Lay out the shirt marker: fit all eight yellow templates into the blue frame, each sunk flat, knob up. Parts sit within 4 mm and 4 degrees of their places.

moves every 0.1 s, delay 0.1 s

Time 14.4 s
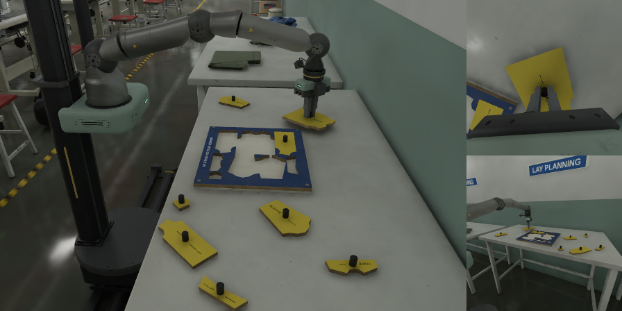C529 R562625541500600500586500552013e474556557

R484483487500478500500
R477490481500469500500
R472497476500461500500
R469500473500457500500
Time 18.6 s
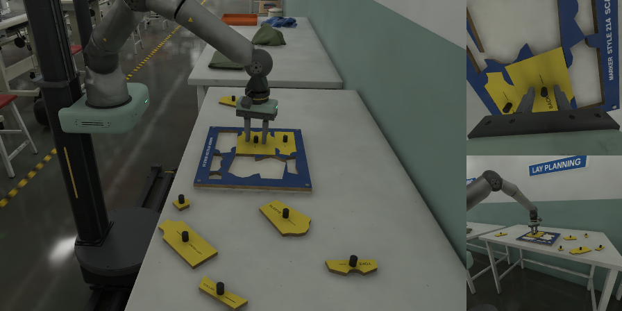C529 R516629500500600500405500530039e438529521

R499484502
R498483511
R496486525
R493492540
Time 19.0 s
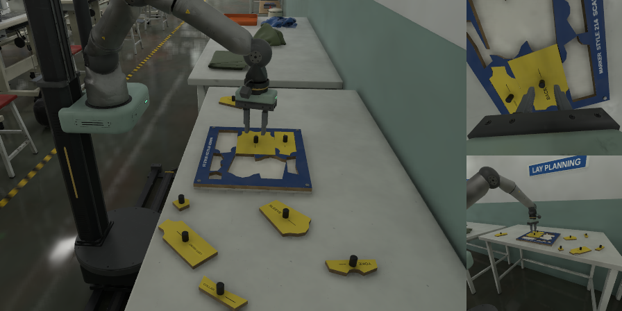C529 R515623505500600500405500530039e435524524

R491496553
R490499561
R490500563
R489500563
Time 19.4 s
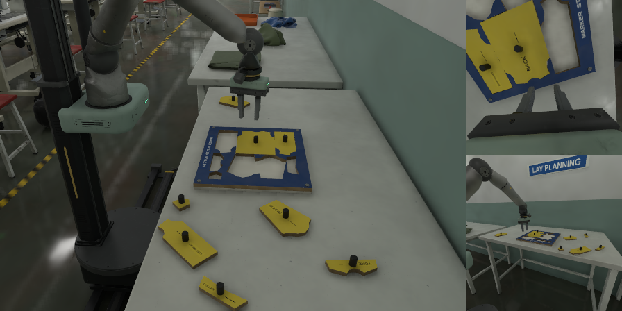C529 R510622530500600500405500530039e433515535

R489500563
R489500563
R489500564
R489500564
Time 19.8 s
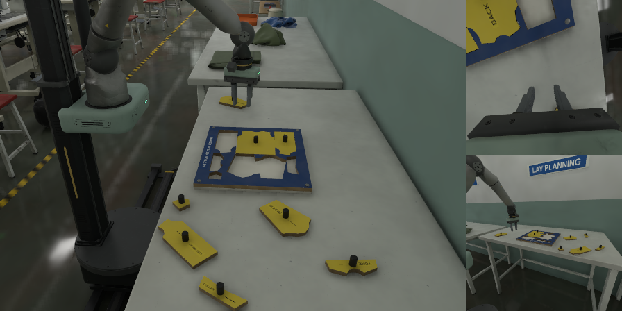C529 R505622558500600500405500530039e433509548

R489502563
R490504558e506498520
R491505551
R494505537
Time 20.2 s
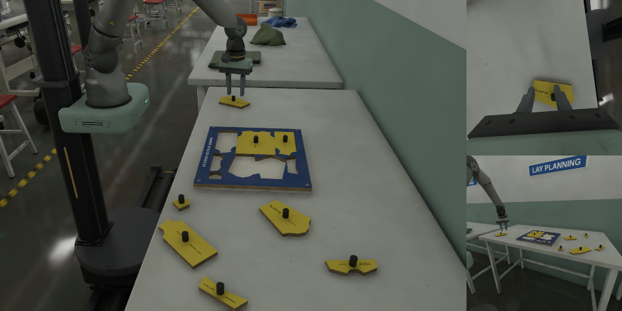C529 R500623584500600500405500530039e435507558

R497505522
R499504509
hold
R500501500
